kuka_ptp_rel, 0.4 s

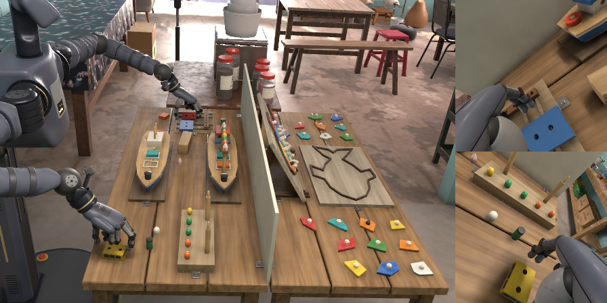R joints 93 116 -120 140 35 -48 57, 317 -419 47, 0 0 -100, 97 -24 0, 76, tips 15 1 124, 24 92 125, 6 92 125, -10 40 66, -21 39 60. L joints 77 74 -92 102 61 -44 36, 553 382 55, 0 0 -100, -100 8 0, 70, tips 15 -4 124, 24 -89 126, 7 -89 125, -10 -40 66, -22 -39 60. Torso joints 654. Camera 467 -1463 914, 13 87 -48, 99 -11 6

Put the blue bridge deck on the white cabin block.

R: PTP_REL {A1 0.01, A2 -0.04, A3 0.00, A4 0.02, A5 -0.01, A6 -0.06, A7 0.04}
R: GRIP(75.4)
L: PTP_REL {A1 -0.71, A2 -0.19, A3 -0.21, A4 -0.52, A5 -0.49, A6 0.87, A7 0.18}
L: GRIP(69.4)
L: SET_middle({middle_x 0.0, middle_y 0.9, middle_z 0.4})
